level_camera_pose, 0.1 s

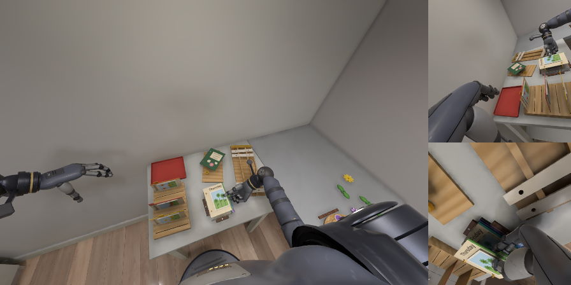R 59 706 288, -95 12 -30, 13 99 -2, 1, tips 14 38 124, 24 53 125, 6 55 125, -10 43 56, -22 42 51. L -435 490 234, 23 97 8, -64 21 -74, 96, tips 15 12 123, 21 -106 124, 4 -106 125, -13 -107 122, -28 -104 102. Base. Camera 771, 0 74 68, 100 0 0
R515677322405512470513599498001t500500500i500500500m500500500r500500500l500500500 L391623309523597508436521426096t500500500i500500500m500500500r500500500l500500500 B500500500

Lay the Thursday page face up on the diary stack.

R515679322407520470520598501000t502512496i498493497m500495498
